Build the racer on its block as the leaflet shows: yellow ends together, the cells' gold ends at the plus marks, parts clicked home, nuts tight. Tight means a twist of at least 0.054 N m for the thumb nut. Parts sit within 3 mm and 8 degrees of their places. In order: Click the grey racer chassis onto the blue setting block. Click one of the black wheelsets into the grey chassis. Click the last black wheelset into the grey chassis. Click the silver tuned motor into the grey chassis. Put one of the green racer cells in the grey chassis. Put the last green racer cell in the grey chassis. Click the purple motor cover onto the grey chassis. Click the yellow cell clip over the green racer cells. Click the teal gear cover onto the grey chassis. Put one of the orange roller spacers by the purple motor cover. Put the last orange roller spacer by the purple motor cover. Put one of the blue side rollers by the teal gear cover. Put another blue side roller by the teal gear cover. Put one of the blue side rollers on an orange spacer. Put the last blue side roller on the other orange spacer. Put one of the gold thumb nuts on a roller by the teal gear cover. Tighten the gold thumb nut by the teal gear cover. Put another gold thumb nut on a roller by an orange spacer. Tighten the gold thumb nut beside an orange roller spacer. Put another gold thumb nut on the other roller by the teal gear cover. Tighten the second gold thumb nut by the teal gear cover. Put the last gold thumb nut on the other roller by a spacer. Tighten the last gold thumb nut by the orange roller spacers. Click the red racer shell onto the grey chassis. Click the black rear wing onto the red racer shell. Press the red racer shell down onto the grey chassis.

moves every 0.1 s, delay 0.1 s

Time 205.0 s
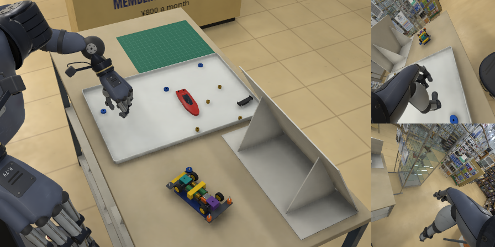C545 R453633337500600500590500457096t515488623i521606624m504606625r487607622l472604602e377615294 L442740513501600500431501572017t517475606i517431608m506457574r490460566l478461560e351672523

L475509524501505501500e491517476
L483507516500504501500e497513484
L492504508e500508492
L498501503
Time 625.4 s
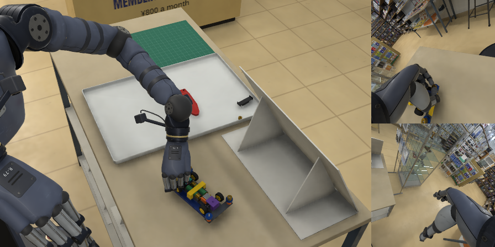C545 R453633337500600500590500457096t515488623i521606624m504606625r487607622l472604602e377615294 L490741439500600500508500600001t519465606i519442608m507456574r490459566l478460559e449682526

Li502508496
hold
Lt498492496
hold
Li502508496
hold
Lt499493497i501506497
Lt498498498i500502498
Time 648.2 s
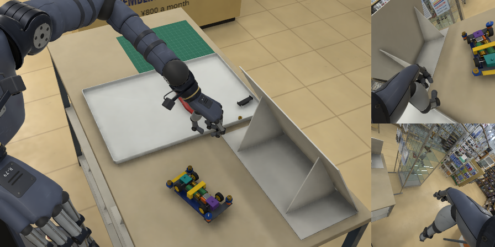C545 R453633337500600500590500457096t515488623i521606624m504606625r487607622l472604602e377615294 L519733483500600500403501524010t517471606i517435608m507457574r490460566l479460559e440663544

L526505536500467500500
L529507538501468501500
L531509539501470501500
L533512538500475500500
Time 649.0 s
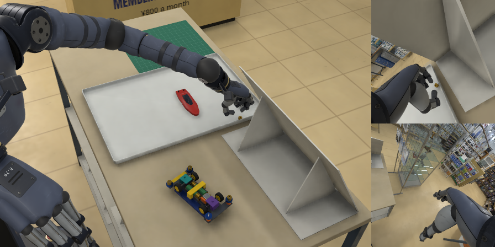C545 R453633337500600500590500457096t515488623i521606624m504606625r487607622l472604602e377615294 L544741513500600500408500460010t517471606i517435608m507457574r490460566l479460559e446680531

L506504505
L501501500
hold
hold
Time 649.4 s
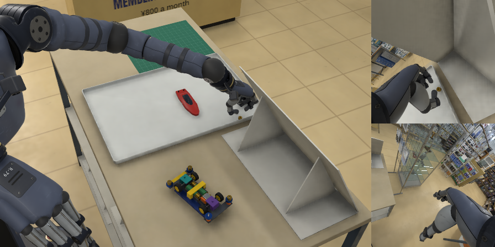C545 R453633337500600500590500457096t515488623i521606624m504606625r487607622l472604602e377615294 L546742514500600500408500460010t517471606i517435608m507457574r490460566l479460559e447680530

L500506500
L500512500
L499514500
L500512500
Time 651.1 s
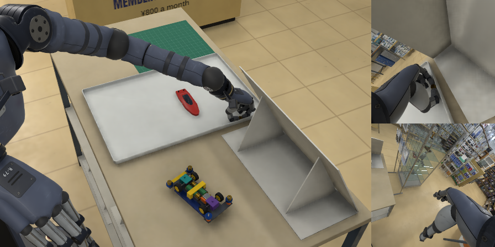C545 R453633337500600500590500457096t515488623i521606624m504606625r487607622l472604602e377615294 L546750514500600500409500459002t517467607i518442608m507457574r490460566l479460559e447684527

hold
Lt501497499i501503500m500500497r500500497l501500497
Li500503500m500500497r500500497
Lm500500497r500500497l501499498
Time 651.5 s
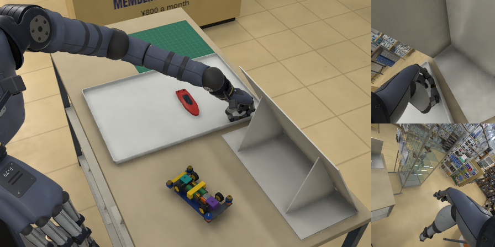C545 R453633337500600500590500457096t515488623i521606624m504606625r487607622l472604602e377615294 L546750514500600500409500459001t518466606i519442607m507457570r490460563l479460557e447684527

Lt500497499i500504499m500500497r500500497l500500498
L500500500m500500497l500500498
L500496500t500496499m500500497r500499498l500500498
L499490500
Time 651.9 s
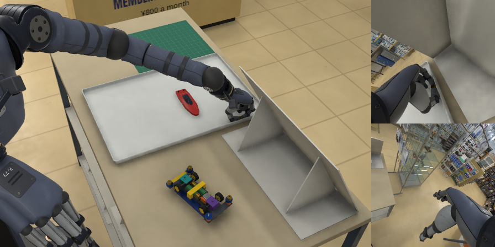C545 R453633337500600500590500457096t515488623i521606624m504606625r487607622l472604602e377615294 L546750514500600500409500459001t518466606i518443608m507457566r491460560l479460554e447684527

L496482498m500499498r499499499l500499499e498488511
L489477495e494485516
L473478488r499499499l500499499
L460482481
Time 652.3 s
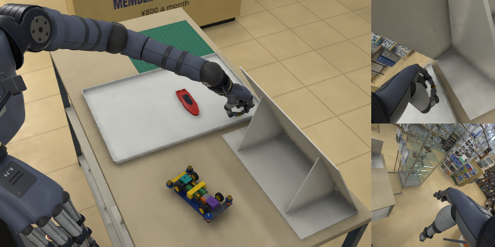C545 R453633337500600500590500457096t515488623i521606624m504606625r487607622l472604602e377615294 L542742513501600500409501459001t517466606i518443608m507456564r490459558l478459553e444678533

L456485474
L459486467500501501500
L468489458500502501500
L477493451499503501500
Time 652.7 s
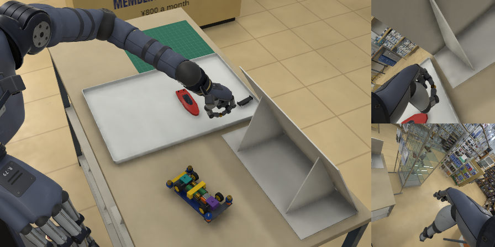C545 R453633337500600500590500457096t515488623i521606624m504606625r487607622l472604602e377615294 L524736500501600501408501460001t517466606i518443608m507456564r490458558l478459552e438675539

L484496446499503501500
L489497445500503501500
L492497444500503500500e515526469
L493498444500504500500e516524466
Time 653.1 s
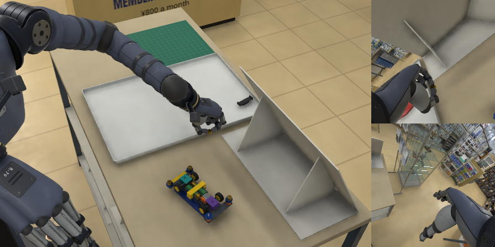C545 R453633337500600500590500457096t515488623i521606624m504606625r487607622l472604602e377614294 L518734477500600500407500464001t517466606i518443608m507456564r490458558l478459552e442686528

L495499444500504500500e516524462
L497500443500504500500e516523459
L498499444499504500500e516520457
L498499444499503500500e515517456
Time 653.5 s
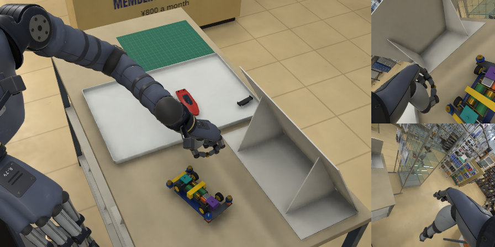C545 R453633337500600500590500457096t515488623i521606624m504606625r487607622l472604602e377614294 L516734456500600501405500469001t517466606i518443608m507456564r490458558l478459552e447694515

L498500444500503500500e515513454
L499500444500504500500
L500500446500504500500
L501501449500503500500
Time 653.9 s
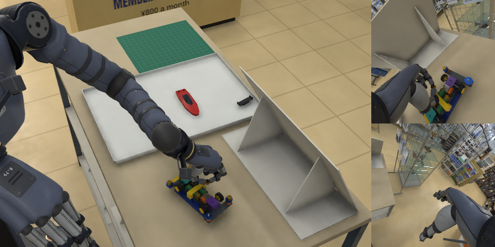C545 R453633337500600500590500457096t515488623i521606624m504606625r487607622l472604602e377614294 L515733432500600500404500474001t517466606i518443608m507456564r490458558l478459552e453700496

L501501459500503500500
L500500471
L500499486499501500500
L500499496
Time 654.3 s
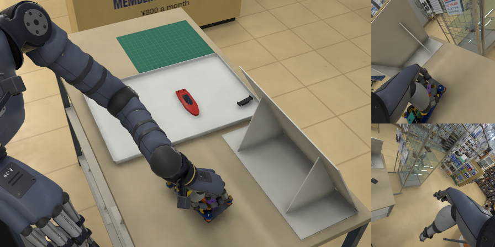C545 R453633336500600500590500457096t515488623i521606624m504606625r487607622l472604602e377614294 L516734413500600501403500478001t517466606i518443608m507456564r490458558l478459552e457701479

hold
hold
L500507501
L500513501
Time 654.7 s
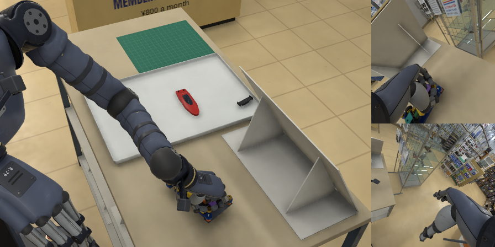C545 R453633337500600500590500457096t515488623i521606624m504606625r487607622l472604602e377614294 L516734412500600500402500478001t517466606i518443608m507456564r490458558l478459552e456701479

L500512501
L500507501
hold
L500501500
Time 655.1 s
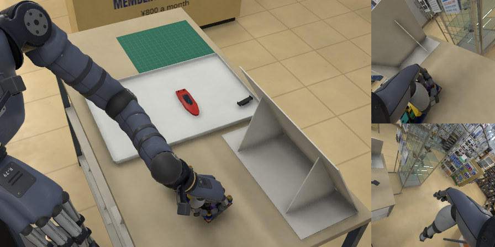C545 R453633337500600500590500457096t515488623i521606624m504606625r487607622l472604602e377614294 L516738413500600500402500478001t517466606i518443608m507456564r490458558l478459552e455702479

hold
hold
L500502500t501496498i501505497r500499499
L500503500t501495498i501506497
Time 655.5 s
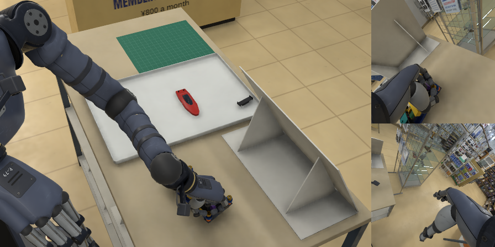C545 R453633337500600500590500457096t515488623i521606624m504606625r487607622l472604602e377614294 L516738413500600500402500478001t517466606i518443608m507456564r490458558l478459552e455702479

L500503500500504500500m500499499l500500499
L500502500500510500500t501494497r500499499e504496512
L501502500500516500500
L501501500500520500500
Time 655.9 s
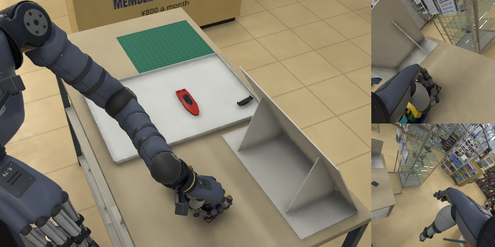C545 R453633337500600500590500457096t515488623i521606624m504606625r487607622l472604602e377615294 L516739413500600500401500487002t518466606i519443607m507455563r490457557l478459551e456701484

L501501500500519500500t501494498
L500501500500514501500
L500501500500508501500
hold
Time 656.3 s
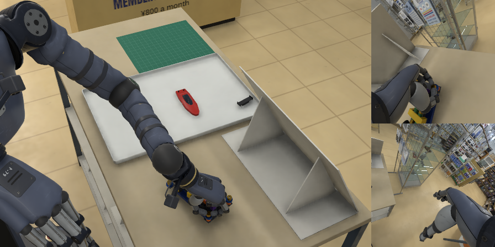C545 R453633337500600500590500457096t515488623i521606624m504606625r487607622l472604602e377615294 L516739413500600500401500511002t518466606i519443607m507455563r490457556l478459551e457699489

hold
Lm500500501r500500501
Lt500499499i500499499m500500502l500500501
Lt500502500i500495500m500500503r500501502l500501502
Lt501502500r500501502
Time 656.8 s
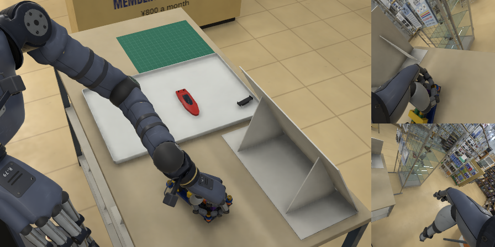C545 R453633337500600500590500457096t515488623i521606624m504606625r487607622l472604602e377615294 L516739413500600500401500512002t518466606i519443607m507455564r490457557l478459551e457699489

Lm500500502r500501502l501501502
Lm500500502r500500502l501500502
Lt501501500r500500502
Lt501499499i500502499m500500502
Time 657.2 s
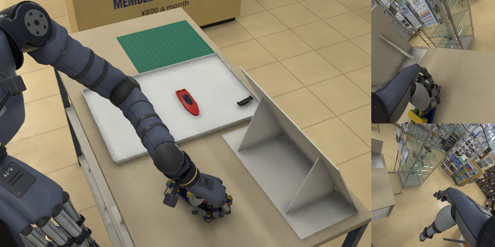C545 R453633337500600500590500457096t515488623i521606624m504606625r487607622l472604602e377615294 L516739413500600500401500512007t520469606i519438607m507455568r490458561l478460555e457699489

Lt500495499i500507499r500500501l500500501
Lt500491498i501510498
Lt498491497i501510497r500500501
Lm500500501
Li502508496
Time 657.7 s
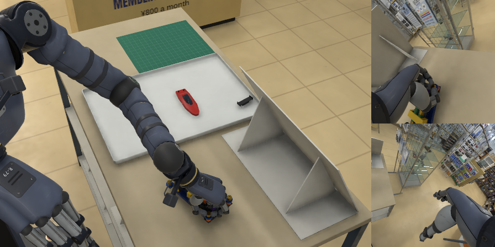C545 R453633337500600500590500457096t515488623i521606624m504606625r487607622l472604602e377615294 L516739413500600500401500512001t519466606i519443607m507455569r490458561l478460555e457699489

Lt498492497l500500501
hold
Lt498491496i502508496
hold
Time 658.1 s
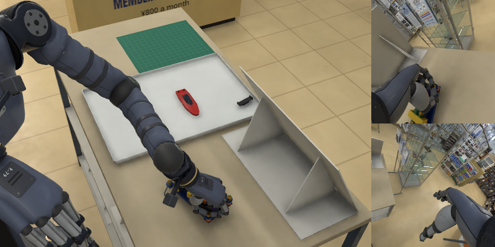C545 R453633337500600500590500457096t515488623i521606624m504606625r487607622l472604602e377615294 L516739413500600500401500512001t516465607i520444608m507455570r490458562l478460556e457699489

Lt499490496l501500500
Lt500490497i500508497
Lt497498500i503502500r500500501
Lt497501500i504500500
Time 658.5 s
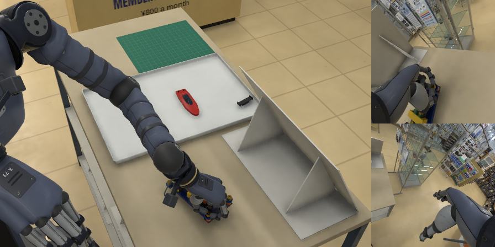C545 R453633337500600500590500457096t515488623i521606624m504606625r487607622l472604602e377615294 L516739413500600500401500512000t512464607i524445608m507455570r490458562l479460556e457699489

Lt496502500i503497500
Lt499502499i502497499
Lt503503500i498495500
Lt508503500i493496500
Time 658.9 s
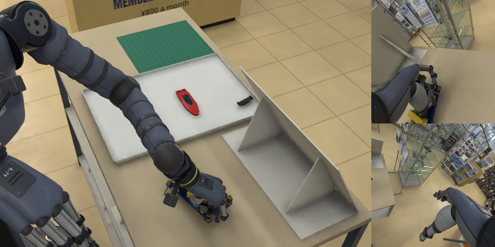C545 R453633337500600500590500457096t515488623i521606624m504606625r487607622l472604602e377615294 L516739413500600500401500512001t509465606i528443607m507455570r490458563l479460556e457699489

Lt510503500i491497500
Lt507501500i493500500
Lt504497499i498504499
Lt501493498i500508498
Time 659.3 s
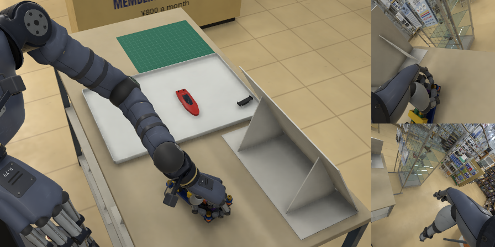C545 R453633337500600500590500457096t515488623i521606624m504606625r487607622l472604602e377615294 L516739413500600500401500512006t519468606i519440608m507455570r490458563l479460556e457699489

Lt500490497i501510497
Lt498492497i501508497
hold
Lt498492497
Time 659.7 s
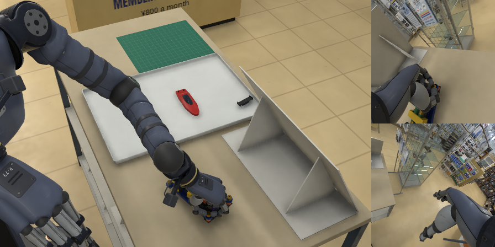C545 R453633337500600500590500457096t515488623i521606624m504606625r487607622l472604602e377615294 L516739413500600500401500512001t518466606i519444607m507455570r490458563l479460556e457699489

Li502508496
Lt499491496i503508496
Lt498491496
Lt499490496i502508496
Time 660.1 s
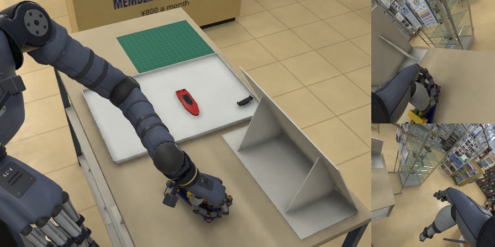C545 R453633337500600500590500457096t515488623i521606624m504606625r487607622l472604602e377615294 L516739413500600500401500512001t515465607i522444608m507455570r490458563l479460556e457699489

Lt500490496i500508496
Li499508496
Lt498500500i502500500
Lt496502500i502497500
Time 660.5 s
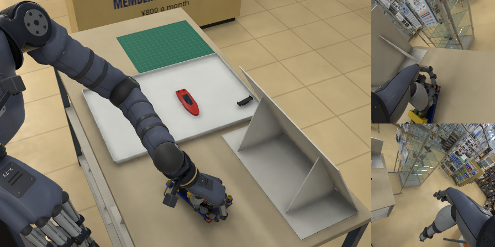C545 R453633337500600500590500457096t515488623i521606624m504606625r487607622l472604602e377615294 L516739413500600500401500512000t512463606i526446607m507455570r490458563l479460556e457699489

Lt497503500i502496500
Lt500503500i499496500
Lt506503500i495495500
Lt510503500i492496500
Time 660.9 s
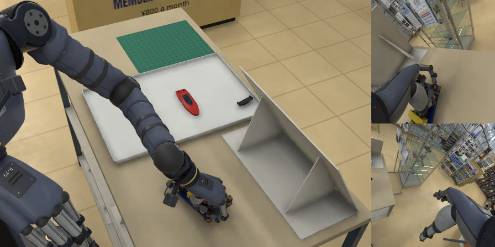C545 R453633337500600500590500457096t515488623i521606624m504606625r487607622l472604602e377615294 L516739413500600500401500512003t509466606i527442607m507455570r490458563l479460556e457699489

Lt509502500i492498500
Lt506499499i496502499
Lt502495498i499507498
Lt500491497i501510497
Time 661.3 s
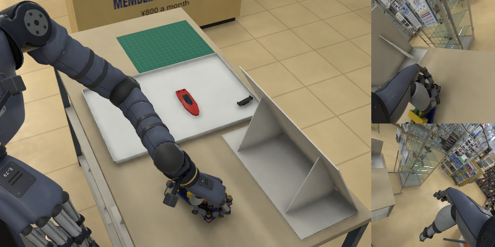C545 R453633337500600500590500457096t515488623i521606624m504606625r487607622l472604602e377615294 L516739413500600500401500512005t520468606i519440607m507455570r490458563l479460556e457699489

Lt498491498i501509498
hold
Li502508497
Lt498492496
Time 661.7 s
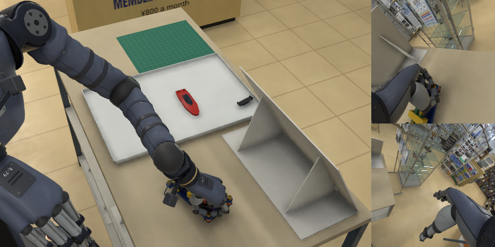C545 R453633337500600500590500457096t515488623i521606624m504606625r487607622l472604602e377615294 L516739413500600500401500512002t518466607i518443608m507455570r490458563l479460556e457699489

Lt498491496
Lt498491496i502509496
Lt499490496
Lt499490496
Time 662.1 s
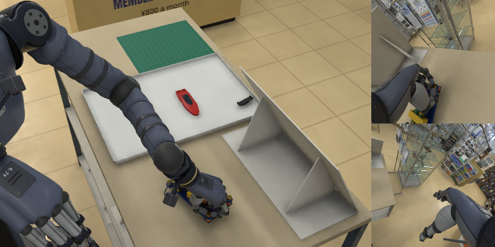C545 R453633337500600500590500457096t515488623i521606624m504606625r487607622l472604602e377615294 L516739413500600500401500512001t514465607i522444608m507455570r490458563l479460556e457699489

Li499509496
Lt498499500i502502500
Lt497502500i503499500
Lt497503500i503497500
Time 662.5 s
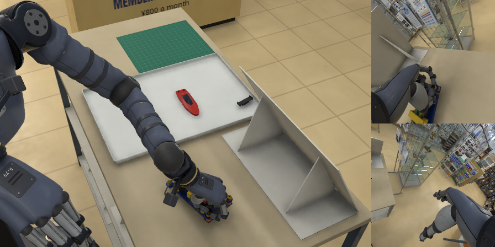C545 R453633337500600500590500457096t515488623i521606624m504606625r487607622l472604602e377615294 L516739413500600500401500512000t510464607i526446608m507455570r490458563l479460556e457699489

Lt499502499i501496499
Lt504503499i497496499
Lt509503500i493496500
Lt510502500i491497500
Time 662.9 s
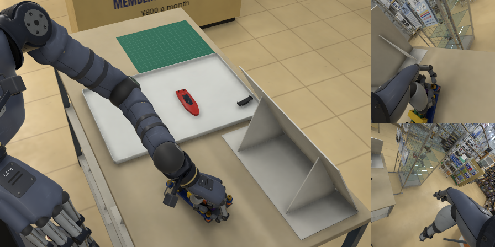C545 R453633337500600500590500457096t515488623i521606624m504606625r487607622l472604602e377615294 L516739413500600500401500512004t511467606i525441607m507455570r490458563l479460556e457699489

Lt507500500i494500500
Lt503496499i498505499
Lt501493498i501510498
Lt500491497i501510497
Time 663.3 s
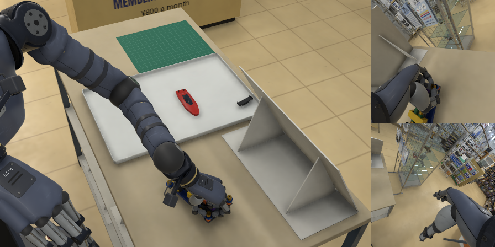C545 R453633337500600500590500457096t515488623i521606624m504606625r487607622l472604602e377615294 L516739413500600500401500512005t519467606i518440607m507455570r490458563l479460556e457699489

Lt498492497i501508497
hold
Li502508496
Lt498492497
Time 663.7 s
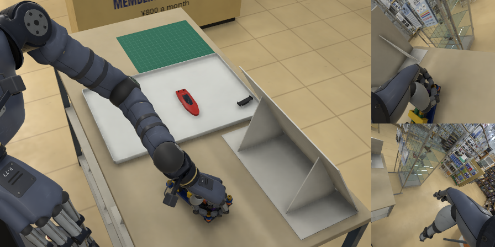C545 R453633337500600500590500457096t515488623i521606624m504606625r487607622l472604602e377615294 L516739413500600500401500512001t518466607i518443608m507455570r490458563l479460556e457699489

Lt498491497i503508496
Lt498491496i502508496
Lt499490496i502509496
Lt500490496
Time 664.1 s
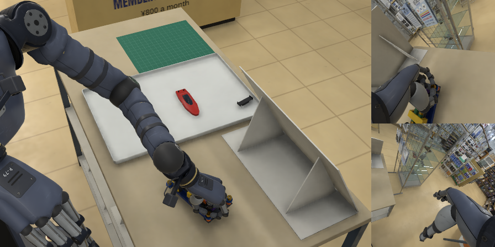C545 R453633337500600500590500457096t515488623i521606624m504606625r487607622l472604602e377615294 L516739413500600500401500512000t514464606i523444608m507455570r490458563l479460556e457699489

hold
Lt497501500i501499500
Lt496503500i502496500
Lt498503500i502496500
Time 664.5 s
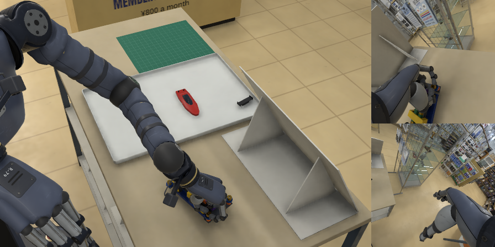C545 R453633337500600500590500457096t515488623i521606624m504606625r487607622l472604602e377615294 L516739413500600500401500512000t510464606i527446607m507455570r490458563l479460556e457699489

Lt502503500i499495500
Lt507503500i494496500
Lt510503500i491497500
Lt508501500
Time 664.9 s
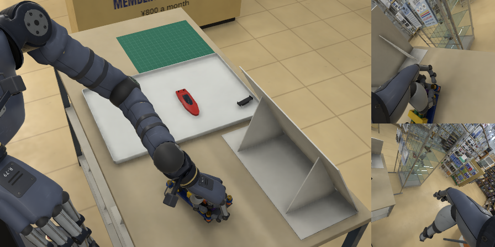C545 R453633337500600500590500457096t515488623i521606624m504606625r487607622l472604602e377615294 L516739413500600500401500512005t513467606i524440607m507455570r490458563l479460556e457699489

Lt505498499i497503499
Lt502494498i500507498
Lt501491497i501510497
Lt499492497i501509497
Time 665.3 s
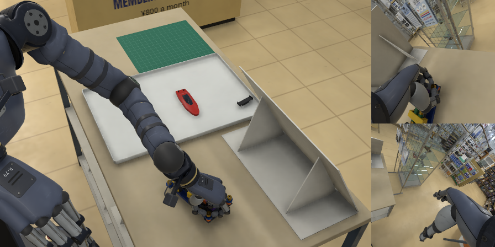C545 R453633337500600500590500457096t515488623i521606624m504606625r487607622l472604602e377615294 L516739413500600500401500512002t519466606i519443607m507455570r490458563l479460556e457699489

Lt498492497
Lt498492497
Lt498492496i502508496
Lt498491496
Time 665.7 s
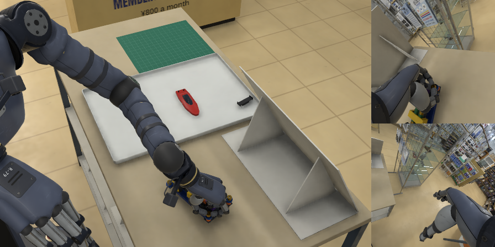C545 R453633337500600500590500457096t515488623i521606624m504606625r487607622l472604602e377615294 L516739413500600500401500512002t518466607i519443608m507455570r490458563l479460556e457699489

Lt498491496i503509496
Lt498490496
hold
Li498509496
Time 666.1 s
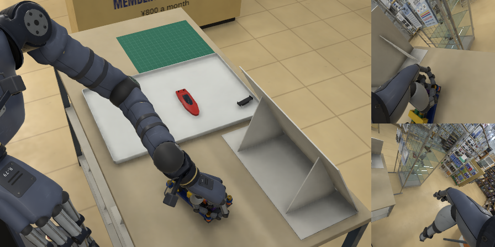C545 R453633337500600500590500457096t515488623i521606624m504606625r487607622l472604602e377615294 L516739413500600500401500512000t514465606i524444608m507455570r490458563l479460556e457699489

Lt498500500i501501500
Lt497502500i503498500
Lt497503500i503496500
Lt500503500i500496500
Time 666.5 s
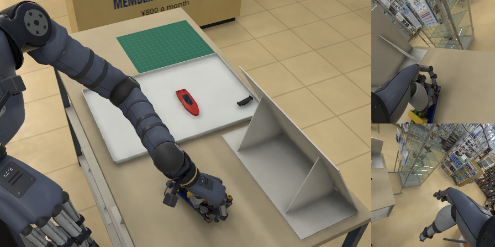C545 R453633337500600500590500457096t515488623i521606624m504606625r487607622l472604602e377615294 L516739413500600500401500512000t509464606i527444608m507455570r490458563l479460556e457699489

Lt505503500i496496500
Lt509503500i491496500
Lt510502500i492498500
Lt506499499i495501499
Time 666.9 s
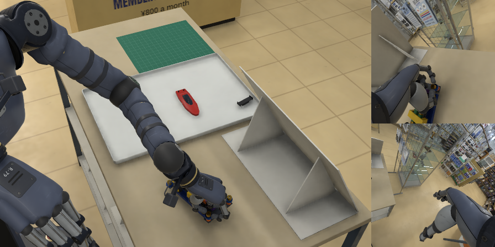C545 R453633337500600500590500457096t515488623i521606624m504606625r487607622l472604602e377615294 L516739413500600500401500512006t515468606i522439608m507455570r490458563l479460556e457699489

Lt503495499i499506498
Lt500492498i501510497
Lt498491498i501510497
hold
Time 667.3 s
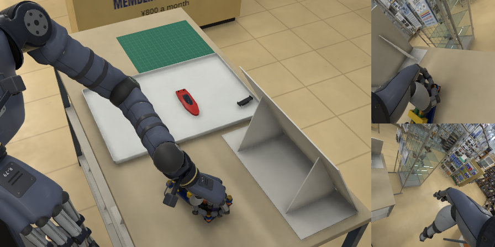C545 R453633337500600500590500457096t515488623i521606624m504606625r487607622l472604602e377615294 L516739413500600500401500512002t519466606i519443607m507455570r490458563l479460556e457699489

hold
Lt499492496i502508496
Lt498492496
Lt498491496i503509496
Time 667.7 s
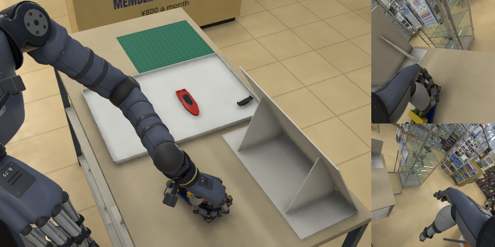C545 R453633337500600500590500457096t515488623i521606624m504606625r487607622l472604602e377615294 L516739413500600500401500512001t517466607i519443608m507455570r490458563l479460556e457699489

Lt498490496
Lt499490496
Lt500490496i500509496
Lt498499500i503502500
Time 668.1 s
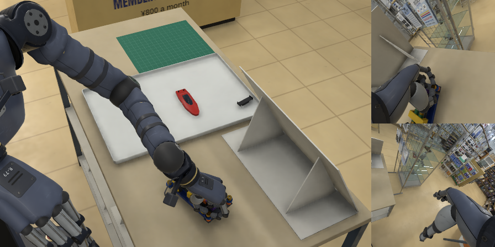C545 R453633337500600500590500457096t515488623i521606624m504606625r487607622l472604602e377615294 L516739413500600500401500512000t512464607i524444608m507455570r490458563l479460556e457699489

Lt497501500i503500500
Lt497502500i503497500
Lt498502499i501497499
Lt503503499i498496499
